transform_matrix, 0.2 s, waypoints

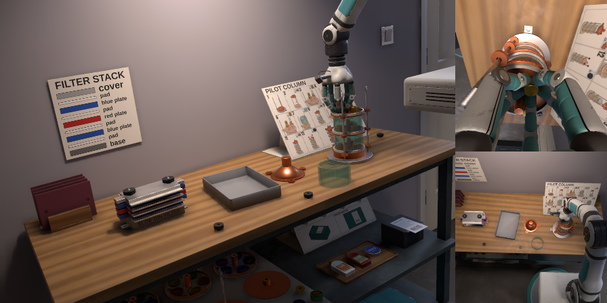R 561 42 189, 0 0 -100, 68 -74 0, 16, tips 0 -16 145, 15 -5 145, 9 13 145, -10 13 145, -15 -5 145. Base. Camera -537 1117 515, 84 -46 -28, -51 -85 -12
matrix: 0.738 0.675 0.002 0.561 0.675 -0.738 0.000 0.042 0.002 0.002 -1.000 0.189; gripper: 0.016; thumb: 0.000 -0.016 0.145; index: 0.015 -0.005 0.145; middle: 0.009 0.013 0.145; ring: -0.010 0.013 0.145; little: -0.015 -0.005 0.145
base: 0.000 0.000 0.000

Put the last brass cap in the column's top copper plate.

matrix: 0.732 0.682 0.002 0.561 0.682 -0.732 -0.001 0.042 0.000 0.002 -1.000 0.188; gripper: 0.003; index: 0.014 -0.005 0.145; middle: 0.009 0.012 0.145; ring: -0.010 0.012 0.145; little: -0.014 -0.005 0.145
